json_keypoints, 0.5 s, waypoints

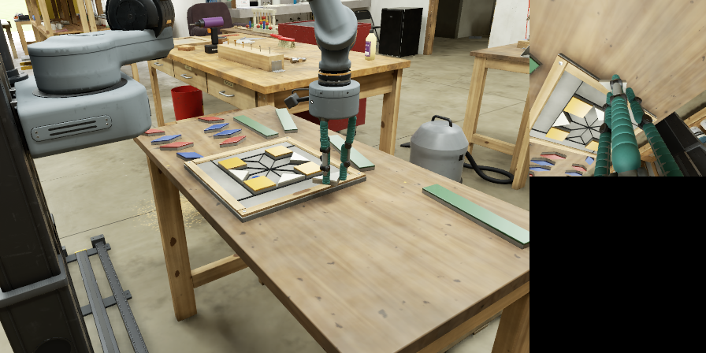R 505 -143 67, 0 0 -100, -13 -99 0, 32. Base. Camera -17 -776 451, 44 79 -43, 86 -50 -4
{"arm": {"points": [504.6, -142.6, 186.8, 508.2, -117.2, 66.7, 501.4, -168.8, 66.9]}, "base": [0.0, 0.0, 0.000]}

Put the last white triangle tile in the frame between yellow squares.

{"arm": {"points": [477.4, 48.8, 191.4, 478.6, 72.9, 71.4, 476.5, 24.6, 71.4]}}
